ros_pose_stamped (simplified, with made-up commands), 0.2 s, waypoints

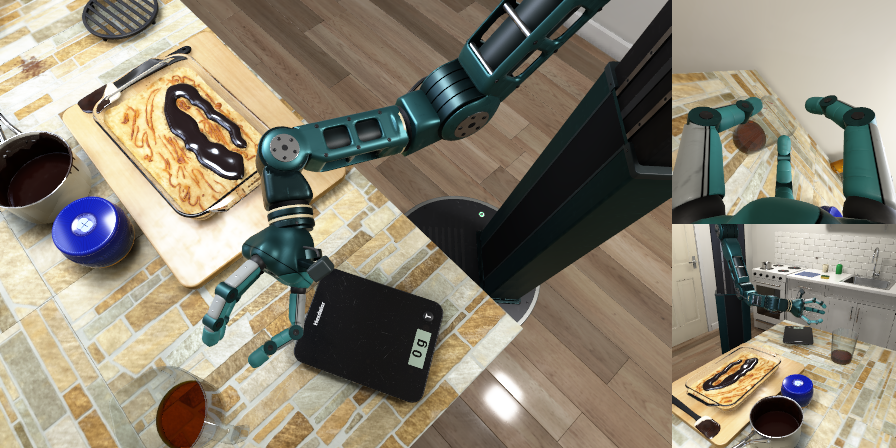R 519 423 217, 44 89 -11, 88 -40 27, 58, tips 0 -38 152, 32 19 152, -32 19 152. Camera 380 499 751, 4 -41 -91, -100 -7 -1
pose: {position: {x: 0.5187, y: 0.4225, z: 0.2173}, orientation: {x: -0.574, y: -0.475, z: -0.610, w: 0.271}}
gripper: {position: 0.0583}
thumb: {thumb_x: 0.0000, thumb_y: -0.0377, thumb_z: 0.1523}
index: {index_x: 0.0323, index_y: 0.0187, index_z: 0.1523}
middle: {middle_x: -0.0324, middle_y: 0.0187, middle_z: 0.1523}

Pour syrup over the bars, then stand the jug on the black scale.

pose: {position: {x: 0.4860, y: 0.4444, z: 0.2168}, orientation: {x: -0.577, y: -0.459, z: -0.597, w: 0.316}}
gripper: {position: 0.0586}
thumb: {thumb_x: 0.0000, thumb_y: -0.0380, thumb_z: 0.1523}
index: {index_x: 0.0325, index_y: 0.0191, index_z: 0.1524}
middle: {middle_x: -0.0325, middle_y: 0.0191, middle_z: 0.1524}
